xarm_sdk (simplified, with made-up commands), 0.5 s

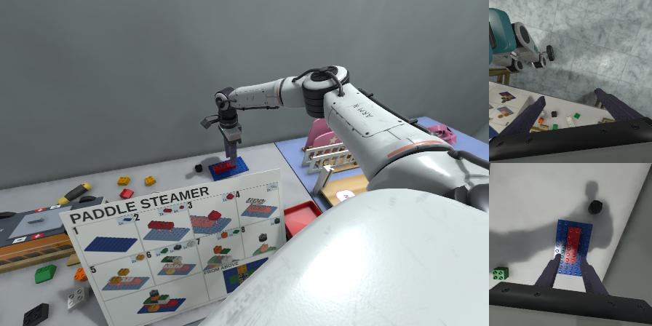R 589 -345 53, 0 0 -100, 97 -26 0, 48. L 254 432 304, 0 0 -100, 0 100 0, 128. Base. Head -39 43. Camera 134 -52 530, 57 -46 -68, -63 -78 0
right.set_servo_cartesian([588.8, -345.3, 53.0, 179.9, 0.1, 75.1])
right.set_gripper_position(320)
left.set_servo_cartesian([254.1, 431.9, 304.3, 180.0, 0.0, 180.0])
left.set_gripper_position(850)
base.move(0.0, 0.0, 0.0)
head.move(-39.0, 43.0)

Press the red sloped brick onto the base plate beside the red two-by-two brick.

right.set_servo_cartesian([590.9, -339.5, 171.5, 180.0, -0.3, 67.0])
right.set_gripper_position(387)
left.set_servo_cartesian([254.1, 431.8, 304.5, 180.0, 0.0, 180.0])
